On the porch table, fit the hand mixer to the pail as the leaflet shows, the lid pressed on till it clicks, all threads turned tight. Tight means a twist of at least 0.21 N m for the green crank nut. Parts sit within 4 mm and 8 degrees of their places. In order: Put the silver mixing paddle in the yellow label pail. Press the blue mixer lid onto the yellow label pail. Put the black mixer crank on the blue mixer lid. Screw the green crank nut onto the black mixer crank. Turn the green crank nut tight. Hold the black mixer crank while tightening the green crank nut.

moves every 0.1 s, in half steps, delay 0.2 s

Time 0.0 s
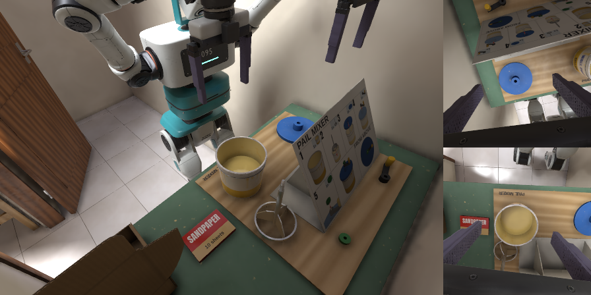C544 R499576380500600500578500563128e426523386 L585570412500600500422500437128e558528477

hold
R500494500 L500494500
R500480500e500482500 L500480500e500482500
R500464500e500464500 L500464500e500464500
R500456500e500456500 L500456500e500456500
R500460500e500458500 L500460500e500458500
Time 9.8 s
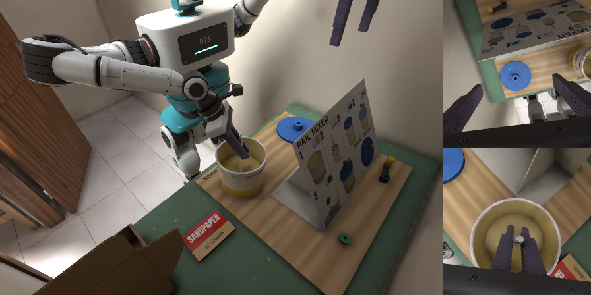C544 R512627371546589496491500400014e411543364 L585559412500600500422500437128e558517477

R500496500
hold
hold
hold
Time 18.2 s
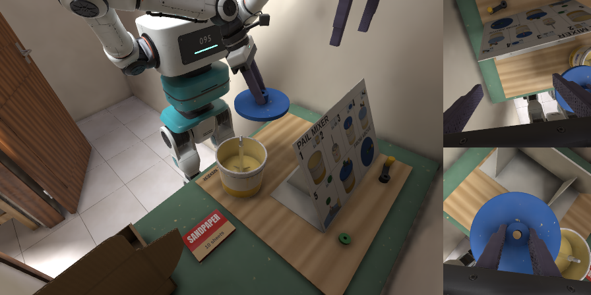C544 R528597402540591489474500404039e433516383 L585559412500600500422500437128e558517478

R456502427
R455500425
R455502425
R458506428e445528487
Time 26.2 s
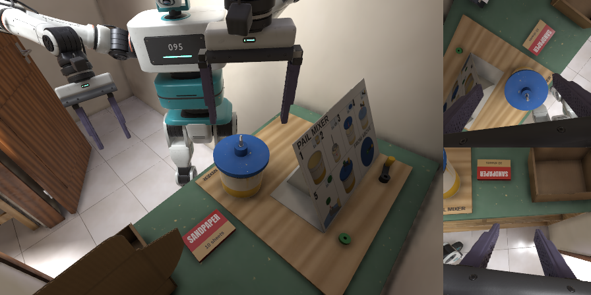C544 R421602365523591464416500446064e344534432 L511570341500600500400500507128e541522407

L553522506500486500460
L579534511501480503460e570520516
L591540511501478503500e578528519
L597546512502478501460
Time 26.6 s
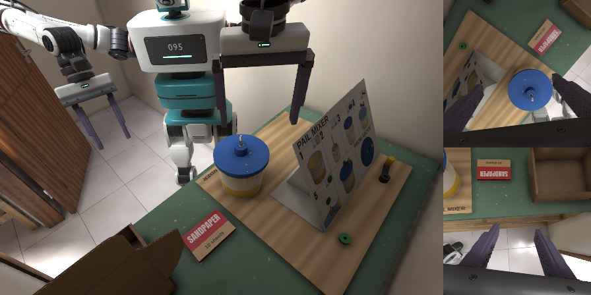C544 R420602365523591464416500446064e344534432 L519573342500600500400500500116e546522408

L594546514502476501464
L594546516502476501500e567538526
L594548516500478500500
L594550516500478500500
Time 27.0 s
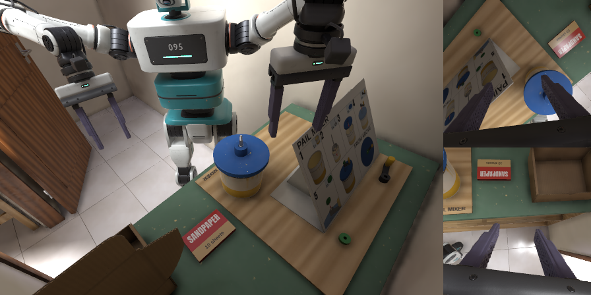C544 R421602365523591464416500446064e344534432 L539583345498600501402498483088e562528414

L594550516502478501500
L591552517502478501500e549546524
L591554517503478499500
L591556519503478499500
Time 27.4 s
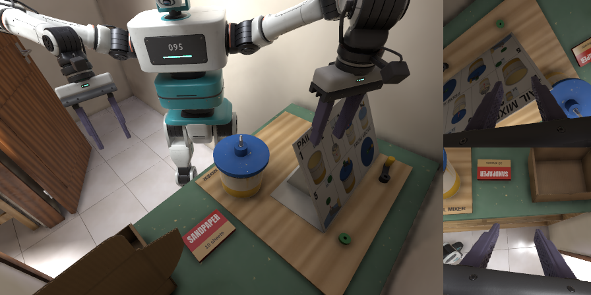C544 R421602365523591464416500446064e344534432 L560594349497600501406498466052e575537420

L589556518502478501500e536546526
L589556518500478500500
L591556519501476498500
L588558520503476499500
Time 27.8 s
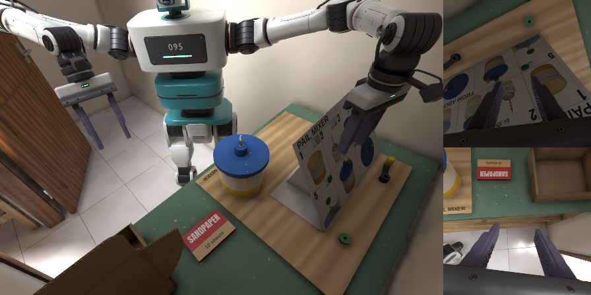C544 R421602365523591464416500446064e344534432 L579606353496600502413498451052e584547425

L586558521502478501500
L586560521500478500500
L584562521500478500500
L583562523503478499500
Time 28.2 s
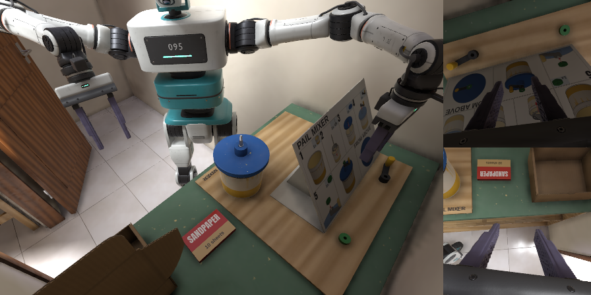C544 R421602365523591464416500446064e344534432 L599619358496600503423498437052e589554430

L581564522503478499500e503536497
L581564522501478498500
L579564523501478498500
L563552518500482500500
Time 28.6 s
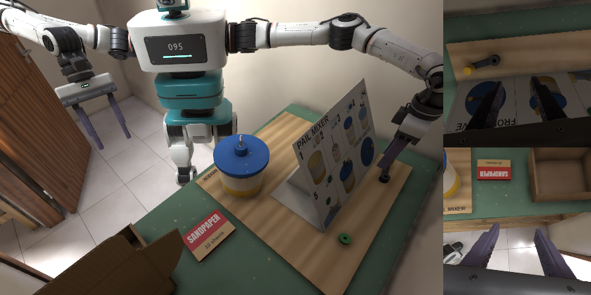C544 R421602365523591464416500446064e344534432 L616633363495600503435499424052e590561430

L544538512500486500500
L523520505501492498500
L508506501
hold
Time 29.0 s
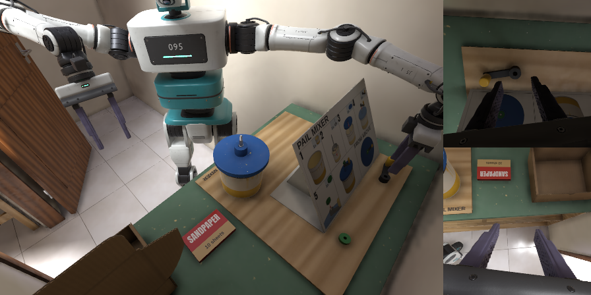C544 R421602365523591464416500446064e344534432 L628642367494600503444499417052e588567426

hold
L500522500
L499544502
L499554502
